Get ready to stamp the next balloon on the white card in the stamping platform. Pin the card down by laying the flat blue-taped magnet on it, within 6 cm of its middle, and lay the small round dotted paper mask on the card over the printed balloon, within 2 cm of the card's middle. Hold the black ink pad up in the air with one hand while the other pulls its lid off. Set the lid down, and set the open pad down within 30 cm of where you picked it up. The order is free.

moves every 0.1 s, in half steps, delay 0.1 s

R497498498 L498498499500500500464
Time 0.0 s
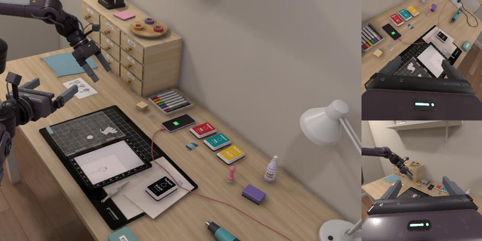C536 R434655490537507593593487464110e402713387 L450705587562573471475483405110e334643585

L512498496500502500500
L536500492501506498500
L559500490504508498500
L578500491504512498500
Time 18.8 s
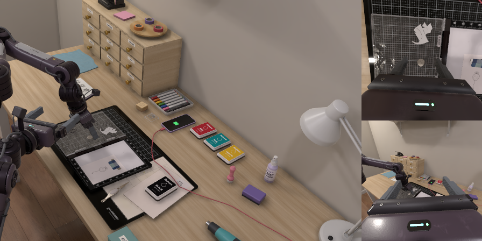C536 R434678490537507593593487464110e402737387 L438766578529594516555497417075e352682596

hold
hold
L498496496
hold
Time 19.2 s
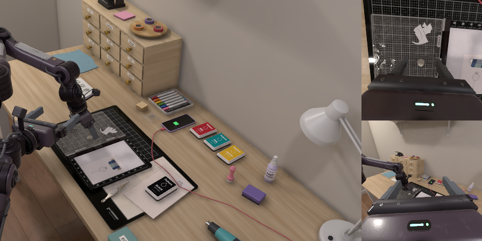C536 R434679490537507593593487464110e402737387 L439766578529594516556497417075e352682596

hold
L498498499500500500461
L498502499
L498506499
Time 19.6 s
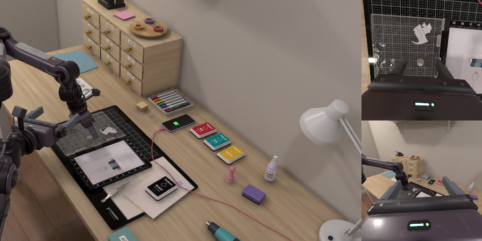C536 R434678490537507593593487464110e402737387 L439766578529594516556497417075e352682596

L497508501
L497510501
L497510498
L498508496
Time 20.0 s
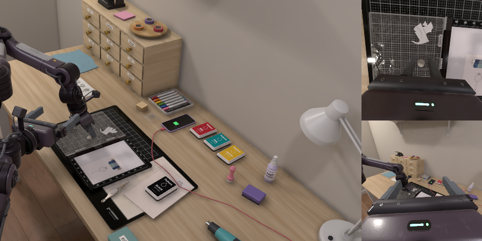C536 R434678490537507593593487464110e402737387 L438769578529594516556497417036e353681596

L498508499
L498510499
L498510499
L497508498
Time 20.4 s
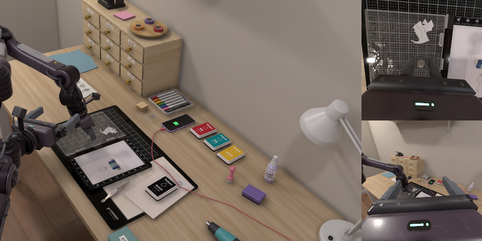C536 R434678490537507593593487464110e402737387 L439771578529594515555496417036e354681596

L498498499
hold
hold
hold
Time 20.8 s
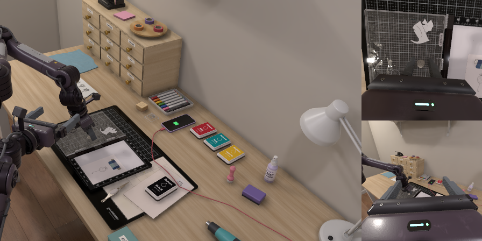C536 R434679490537507593593487464110e402737387 L439771578529594515555496417036e354681596

hold
hold
L497498501500500500479
hold
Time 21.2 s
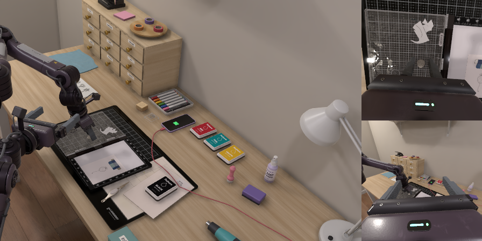C536 R434678490537507593593487464110e402737387 L439771578529594515555497417036e354681596

hold
hold
hold
hold
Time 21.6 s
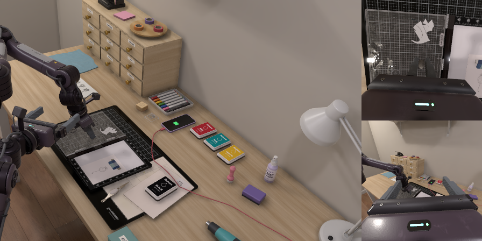C536 R434678490537507593593487464110e402737387 L438771578529594515556497417015e354681596

hold
L497486498
L498472496
L503462488
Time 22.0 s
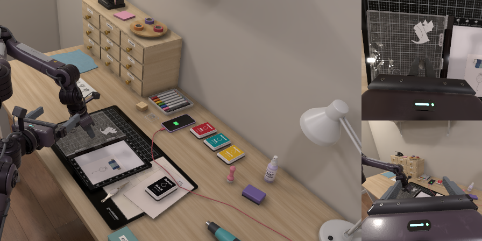C536 R434679490537507593593487464110e402737387 L438769578529594515556497417015e353681596

L509458475
L512466470
L512480467
L507490478
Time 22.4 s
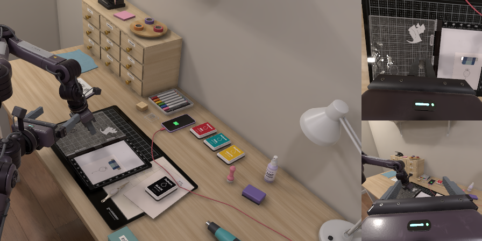C536 R434679490537507593593487464110e402737387 L441761572529594515556496417015e358681597

hold
hold
hold
hold
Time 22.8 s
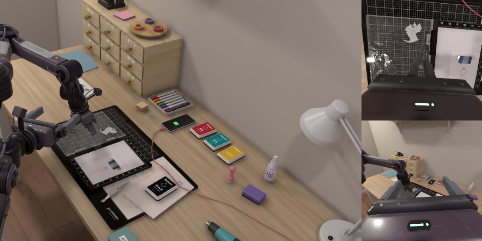C536 R434678490537507593593487464110e402737387 L441761571529594515556497417015e359681597

L508498477
L518498454
L526498438502500501500
L530498429
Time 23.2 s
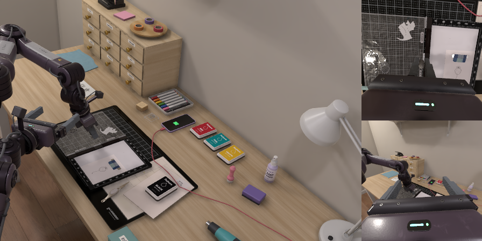C536 R434678490537507593593487464110e402737387 L445761563529594516556497417015e371681599

L531498422502500501500
L531498422503500502500
L531502422
Re500500500 L530504424e615486462
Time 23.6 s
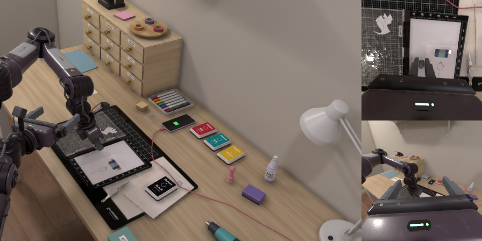C536 R434679490537507593593487464110e402737387 L452761546528595517556499417015e398681596

L525512435e601472458
L522520448502500501500e583474456
L510532466e558486466
L503534485e528498482
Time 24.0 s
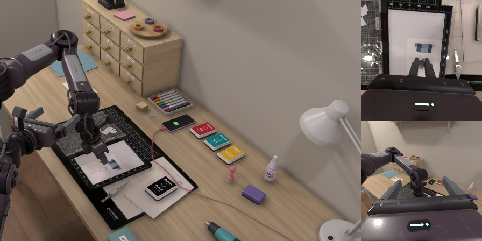C536 R434679490537507593593487464110e402736387 L457765535527595518556500417015e414677588

L499526494e509506494
L498516499e504508498
L498508499e504502498
hold
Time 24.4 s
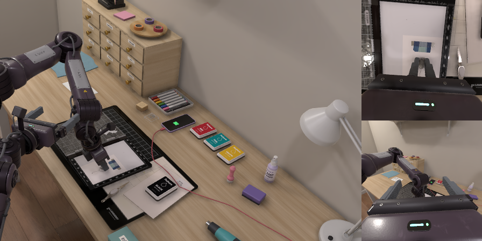C536 R434679490537507593593487464110e402736387 L458770534527595518556500417015e418677586

hold
hold
hold
hold
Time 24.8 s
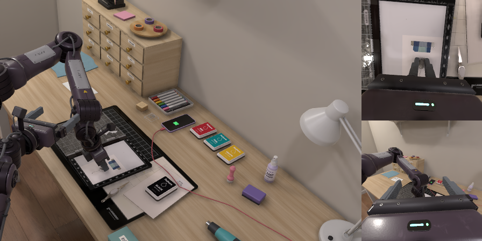C536 R434678490537507593593487464110e402736387 L458771534527595518556500417015e418677586

L498498499500500500513
hold
hold
hold
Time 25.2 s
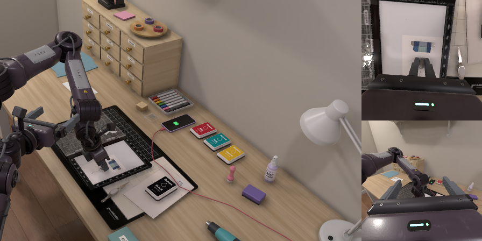C536 R434678490537507593593487464110e402736387 L458771534527595518556500417015e418677586

hold
hold
L498496499
L498490499
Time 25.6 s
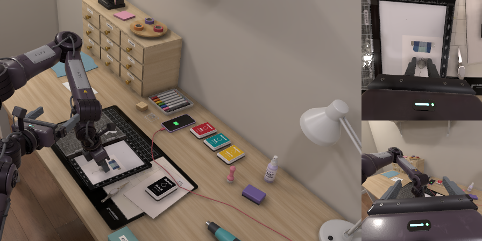C536 R434679490537507593593487464110e402736387 L458770534527595518556500417028e418677586

L497484498
L497482498
L499486497501500498500
hold
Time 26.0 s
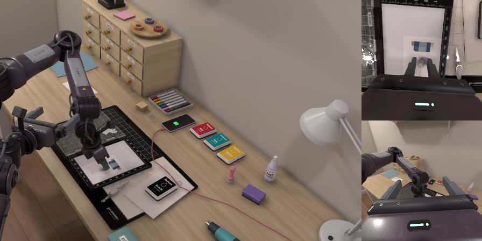C536 R434678490537507593593487464110e402736387 L458768534527595518556500417028e417677586

hold
hold
hold
L497498501500500500478
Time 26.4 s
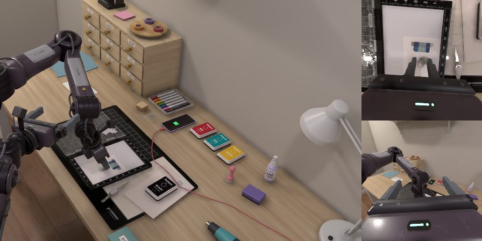C536 R434679490537507593593487464110e402736387 L458767534527594518556500417028e418676586

hold
hold
hold
hold
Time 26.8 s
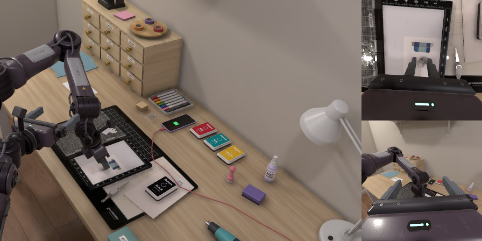C536 R434679490537507593593487464110e402736387 L458767534527594518556500417014e417676586

hold
hold
hold
L497502498
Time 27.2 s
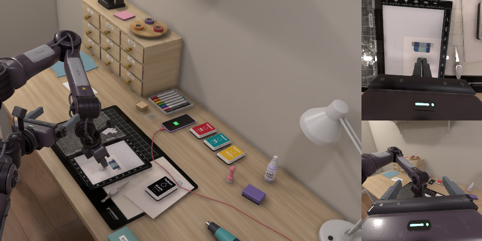C536 R434679490537507593593487464110e402736387 L458767534527594518556500417002e417676586

L497512498
L497516498
L498514499
R505506496 L498508499
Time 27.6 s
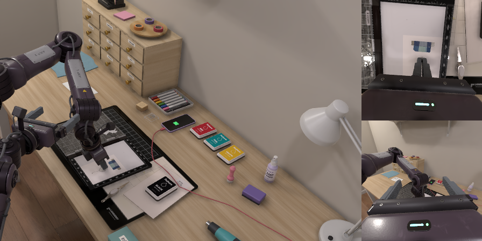C536 R434679490537507593593487464110e402736387 L457770534527595518556500417002e418677586

R519524493502502501500
R535542490 L497488498
R551558488503504502500 L499464497
R545554489 L501456498
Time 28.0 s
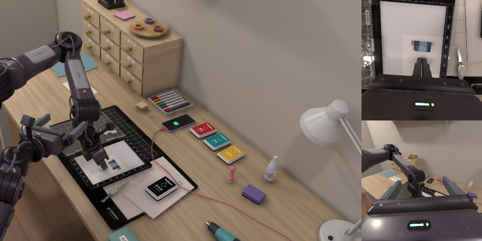C536 R442687488538507592592489463110e392743386 L458767534527594518555500417002e417677586

R520528494 L498476499
hold
hold
hold
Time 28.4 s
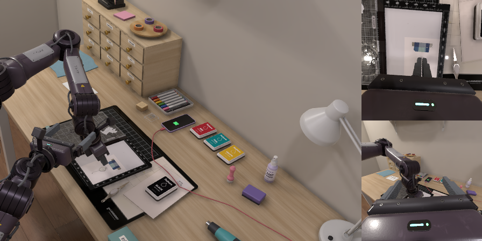C536 R445691488539506592592489462110e388744386 L458765534527594518555500417002e417676587

R498498496
R500502496 L499494497500500500540
R523528491502504501500 L518472488500498500540e520470484
R549558487505506503500e452522507 L543448478500496500540e536440466
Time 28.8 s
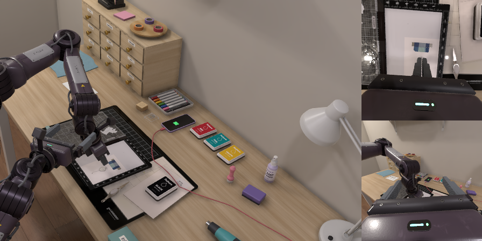C536 R447694487540506592591489461110e386745386 L459762533527595518556500417002e418673585

R563572484505506503500e456522509 L568458465501494498540e553434444
R566574483505506503500e468516508 L585484460501492498540e563454431
R566574483505506503500e476510508 L592498457501490498540
R565574485505508503500 L589504458501488498540
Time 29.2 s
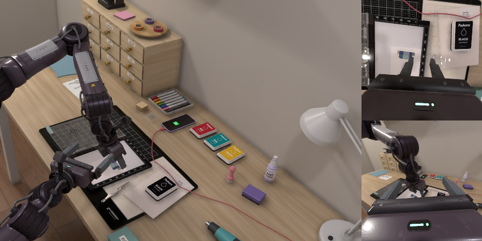C536 R460708484543504590590493457110e379748388 L475757526527594520560500420051e428664575

R564572486505508503500 L588504459502488497537
R562572485505506503500 L585504460502490497500
R562572485503506502500 L578502460501492498500
R561570487503506502500 L568502465499494497500
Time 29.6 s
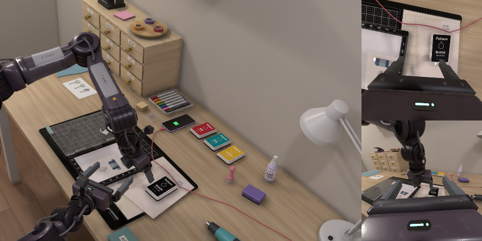C536 R475725481547502588588497453110e377749389 L495758517526594524567501426095e440664559

R554564487503506502500e520500517 L555502474
R545556489503504502500e520500517 L544500481
R537542491 L529498485
R529532492502502501500 L516500489
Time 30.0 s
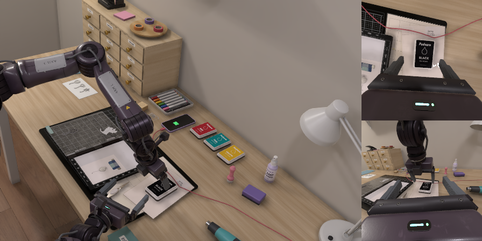C536 R487739478550500587587500450110e381749392 L507759511526593524568500427095e445666548

R515518495 L509498494
R503506499500502500500
L497498501
hold
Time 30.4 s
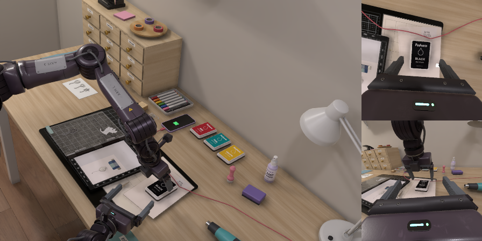C536 R490743478551500586586500449110e383749393 L509759510526593524568499427095e446666545

hold
R498498499
hold
R497496498 L497498501
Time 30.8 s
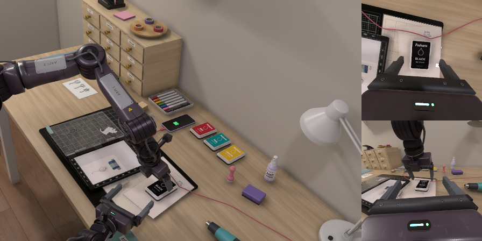C536 R490743478551500586586500449110e383749393 L509759510526593524568499427095e446666545

R497496498
L497498501
hold
hold
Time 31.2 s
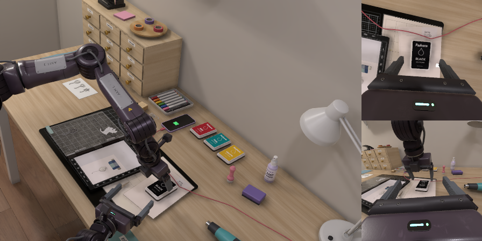C536 R490743477551500586586500449110e383749393 L509759510526593524568499427095e446666545

L505518510
L513536520502498501500e505520492
L510542521e507518485
L507538512
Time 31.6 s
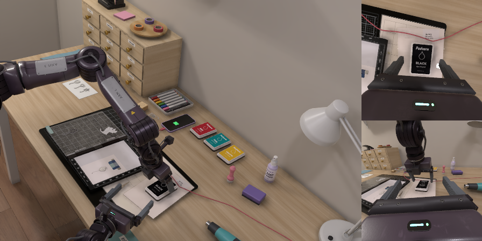C536 R490743477551500586586500449110e383748393 L511765513526593525569500428095e447668545

L501528503
L497516501
L498506499
hold
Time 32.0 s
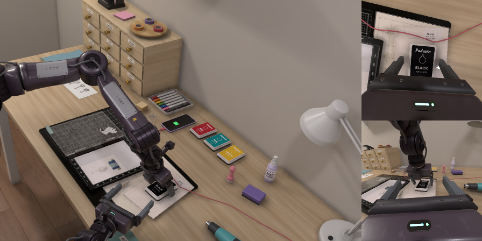C536 R490743477551500586586500449110e383749393 L511771514526593525569500428095e447671544

hold
hold
L497498501500500500460
L497498501500500500460
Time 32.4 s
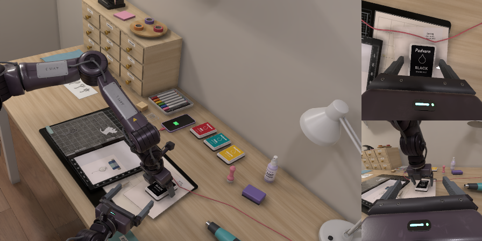C536 R490743477551500586586500449110e383749393 L511771514526593525569500428095e447672544

L497498501500500500460
hold
L498498499500500500460
L498498499500500500460
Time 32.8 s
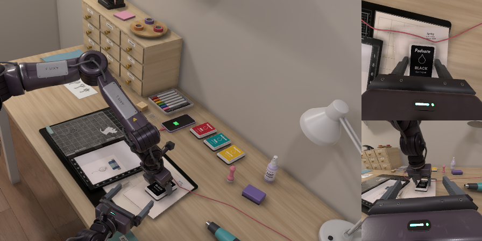C536 R490743477551500586586500449110e383749393 L511771514526593525569500428070e447672544

L498498499500500500490
L496498500500500500490
L496498500501500498490
hold
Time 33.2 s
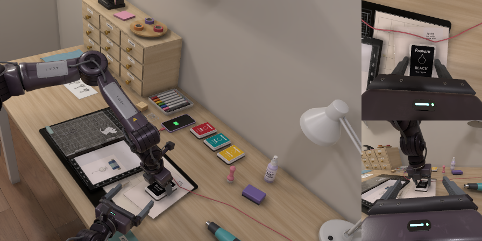C536 R490743477551500586586500449110e383749393 L511771514526593525569500428070e447672544

L498498499500500500500
hold
hold
hold
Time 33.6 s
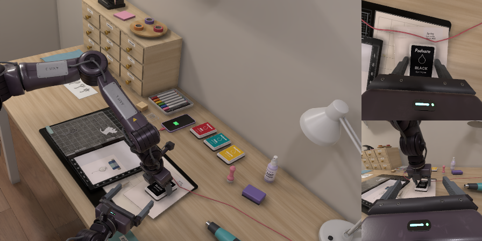C536 R490743477551500586586500449110e383749393 L511771514526593525569500428070e447672544

hold
L497480501500504500500
L497460501500508500500
L498458499500518500500
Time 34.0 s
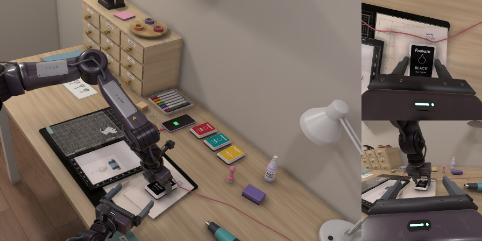C536 R490743477551500586586500449110e383749393 L511767514526593524567500425070e447669545

L499468497500528500500
L501474498500532500500
L501476498500534500500
L500476496498536499500
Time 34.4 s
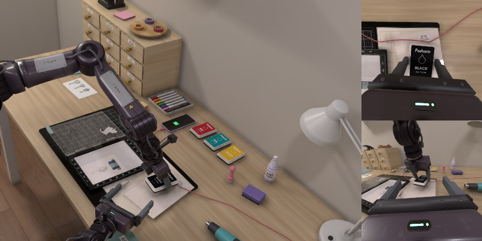C536 R490743477551500586586500449110e383749393 L512761514531593517547500412070e444665551

L499474497498536499500e487500532
L498476499500534500500e488506530
L498478499500534500500e488496523
L499478497500536500500
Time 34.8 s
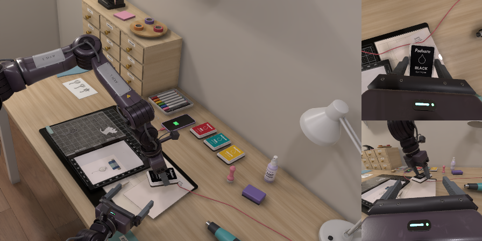C536 R490743477551500586586500449110e383749393 L512757514534593509525500403070e441665557

L499478494500536500500
L498478496500534500500
L498476496501534498500
L497476498500534500500
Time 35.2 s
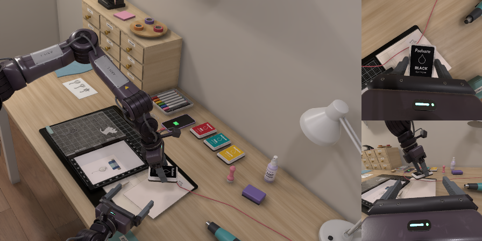C536 R490743477551500586586500449110e383749393 L512752513536593499497500400070e438662562

R499498502 L497478498500534500500
R508500517e521494504 L499478497498534499500
R519502536e536486507 L499476497498534499500
R528504552e550480511 L498476499500530500500
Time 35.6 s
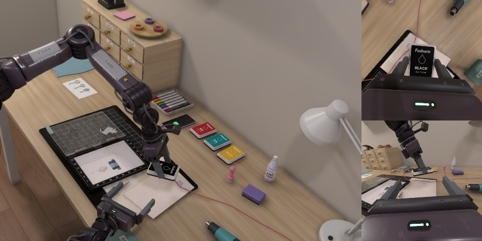C536 R493743482551500586586500449110e387747394 L512747512534593488467500406070e434660567

R533506559e555480521 L497478498500526500500
R532506557e553480525 L497482498500522500500
R528504552e548480526 L497484498500516500500
R522502540 L497488498500510500500
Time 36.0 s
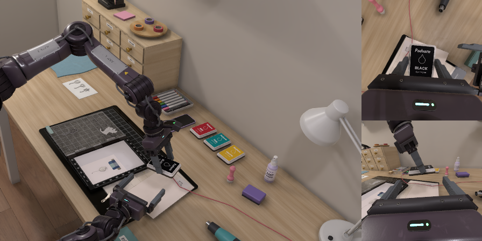C536 R500745493551500586586500449110e395744397 L512743512532593483453500412070e432659568

R516502530 L497490498500508500500
R510502521e526484512
R506500513e521486501
hold
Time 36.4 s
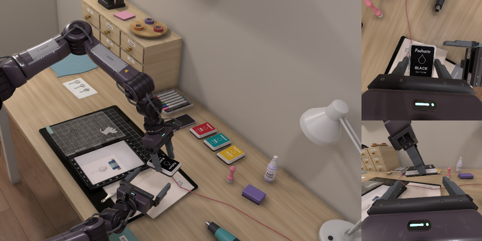C536 R504746500551500586586500449110e402741401 L512742512531593481449499414070e432658569

hold
hold
hold
hold
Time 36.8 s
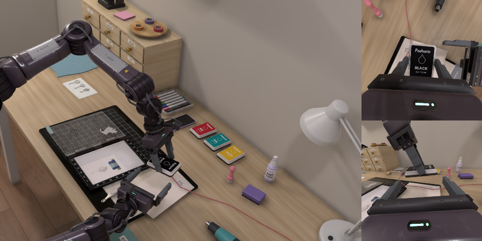C536 R504745500551500586586500449110e402741401 L512742512531593481449499414070e432658568

hold
hold
hold
R508498517 L497496498
